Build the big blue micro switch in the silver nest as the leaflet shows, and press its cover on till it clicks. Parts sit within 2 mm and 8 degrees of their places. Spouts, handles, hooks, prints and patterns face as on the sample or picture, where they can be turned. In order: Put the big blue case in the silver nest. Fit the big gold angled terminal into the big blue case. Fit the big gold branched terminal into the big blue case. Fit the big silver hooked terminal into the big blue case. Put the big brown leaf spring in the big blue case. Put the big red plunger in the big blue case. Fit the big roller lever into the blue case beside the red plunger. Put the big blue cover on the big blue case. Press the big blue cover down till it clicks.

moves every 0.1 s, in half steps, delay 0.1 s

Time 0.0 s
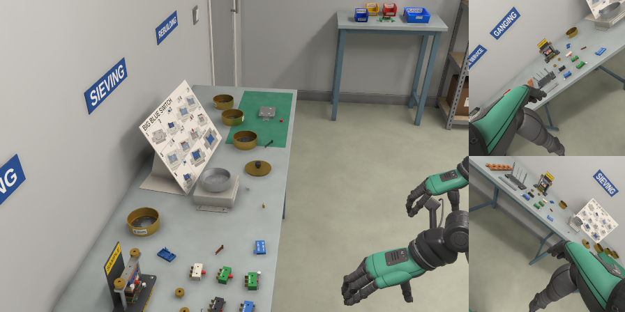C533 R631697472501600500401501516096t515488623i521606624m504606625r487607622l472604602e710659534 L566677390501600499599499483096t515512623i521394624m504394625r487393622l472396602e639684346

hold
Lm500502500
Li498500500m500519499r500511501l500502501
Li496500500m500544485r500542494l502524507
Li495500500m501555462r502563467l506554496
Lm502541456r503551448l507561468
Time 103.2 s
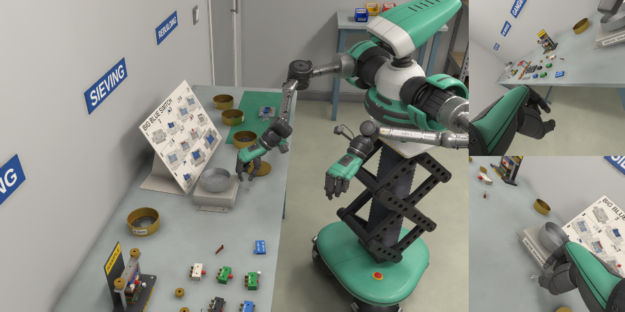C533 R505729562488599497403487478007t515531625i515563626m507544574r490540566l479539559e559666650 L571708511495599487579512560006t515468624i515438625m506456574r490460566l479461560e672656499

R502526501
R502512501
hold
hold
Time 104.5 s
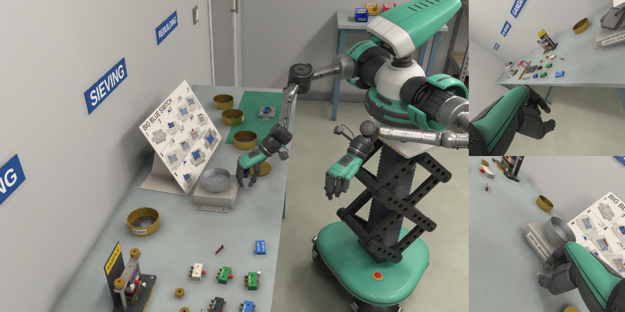C533 R505734562487599499404487477005t515532625i516561626m506544574r490540566l479539559e560669649 L571708511495599487579512560006t515468624i515438625m506456574r490460566l479461560e672656499

R505498497520480517500
R505502497520480517500e505488488
R504506498518484513500
R501508498513488509500
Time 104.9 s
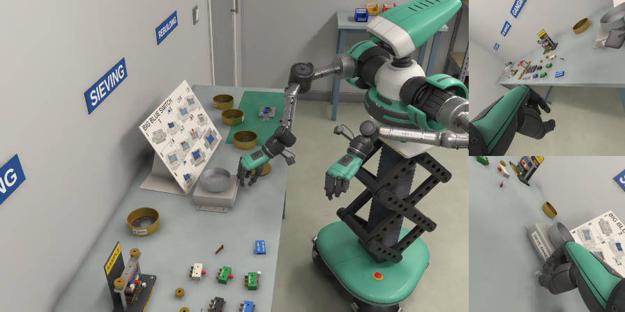C533 R506734562476596510410481462005t515532625i516561626m506544574r490540566l479539559e561667647 L571708511495599487579512560006t515468624i515438625m506456574r490460566l479461560e672656499

R501510498506492505500
R501508498
R502506501
R502504501
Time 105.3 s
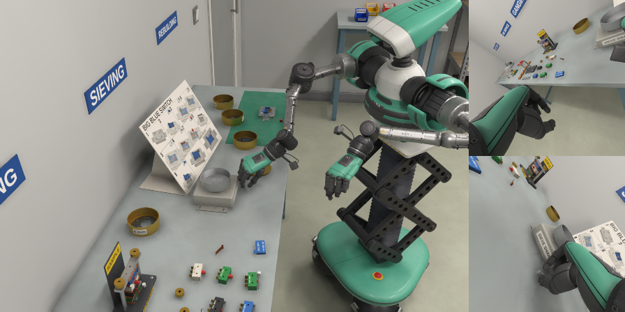C533 R506735562471595514413480455005t515532625i516561626m506544574r490540566l479539559e561667646 L571708511495599487579512560006t515468624i515438625m506456574r490460566l479461560e672656499

hold
R500500500
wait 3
R498500499t500503500i501495500
Rt500506500i501493500
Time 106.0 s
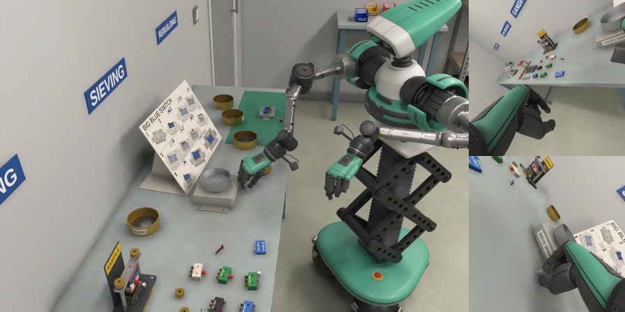C533 R506736562471595514413480455005t515532625i516561626m506544574r490540566l479539559e561668646 L571708511495599487579512560006t515468624i515438625m506456574r490460566l479461560e672656499

Ri501493500
Rt500506500i501493499
R500498500t500505500
R500494500t500502499
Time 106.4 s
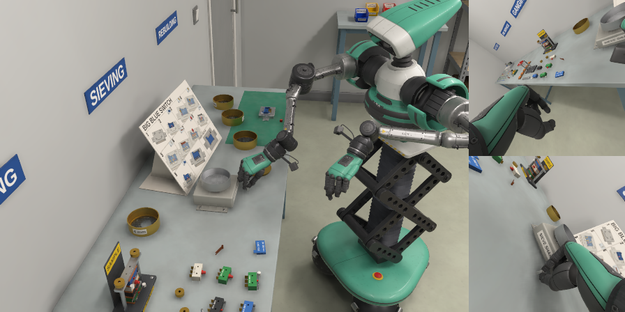C533 R505736562471595514413480455000t515538625i517553626m506544574r490540566l479539559e562668646 L571708511495599487579512560006t515468624i515438625m506456574r490460566l479461560e672656499

R500490500t501505498i501493498m501500499r500500499l500500499
R502486501t501508496i501489496m501500497r500500497l500500497
R502482501t501509497l501500497
R500476500m500500497r500500497
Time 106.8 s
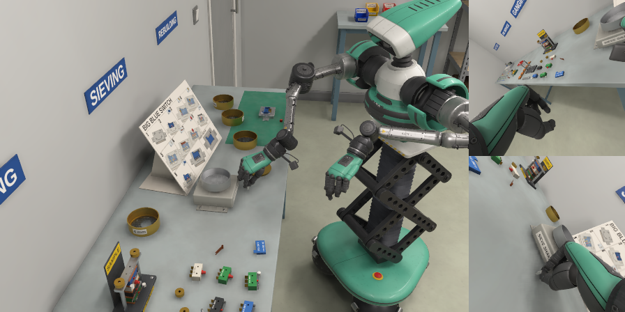C533 R505735562471595514413480455000t515539624i517551626m506544573r490540565l479539558e561667646 L571708511495599487579512560006t515468624i515438625m506456574r490460566l479461560e672656499

R500470500m500500497r500500497l501501498
R500466500m500500497l500500498
R500466500m500500497r500500497l500500498
R502478501m500500497r500500497l500500498
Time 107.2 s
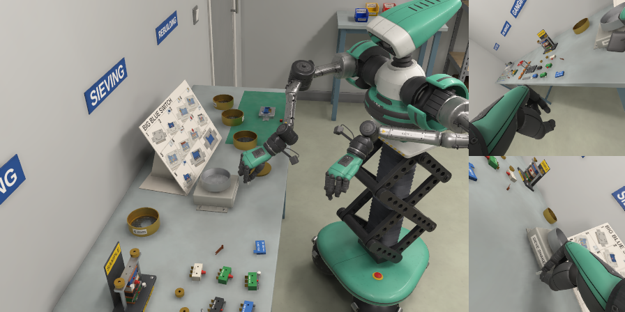C533 R505729562471595514413480455000t515539624i517551625m507544569r491540561l479540555e561665647 L571708511495599487579512560006t515468624i515438625m506456574r490460566l479461560e672656499

R502490501
Rm500500497r500501498l500501498
hold
R502498501
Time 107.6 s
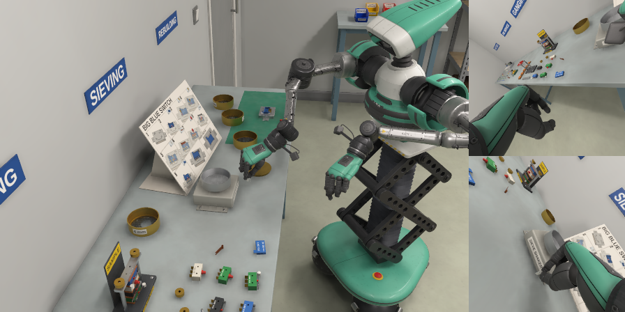C533 R506726562471595514413480455000t515539624i517551625m507544565r491540558l479540552e561663648 L571708511495599487579512560006t515468624i515438625m506456574r490460566l479461560e672656499

R512486510500504500500m500501498r499501499l500501499
R525472524500512500500e495472515
R541466538500528500500
R552468550498544499500r500501499l500501499
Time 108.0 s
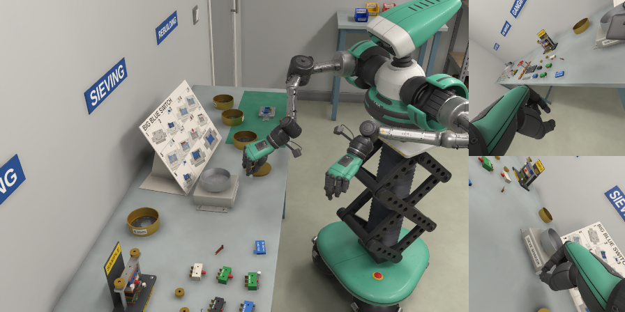C533 R509722565471595515411479460000t515539624i517551625m507545563r490541557l478541551e560661649 L571708511495599487579512560006t515468624i515438625m506456574r490460566l479461560e672655499

R555474553498554499500
R552478553500558497500e506484487
R549482550500558497500
R545482552498560499500
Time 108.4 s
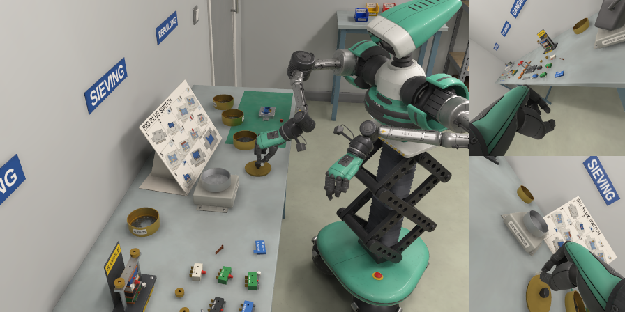C533 R520717576479595523402480497000t515539624i517551625m507545563r490542556l478542551e560657650 L571708511495599487579512560006t515468624i515438625m506456574r490460566l479461560e672655499

R541484554498560499500
R537486553498560499500e503502490
R531486553500560497500e506484490
R527484552498560499500e508470491
